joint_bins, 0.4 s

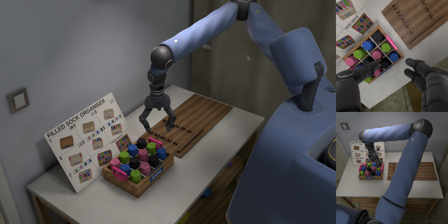R joints 117 15 -110 110 -71 19 -55, 664 54 1010, 2 -2 -100, -50 -86 1, 66, tips 0 -45 176, 15 44 178, -15 44 178. Torso joints 646. Base. Camera -331 873 1960, 62 -55 -56, -66 -75 0

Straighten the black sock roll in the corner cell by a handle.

131 123 119 113 135 134 64 93 128 128 129 128 128 128 128 129 129 128 128 128 128
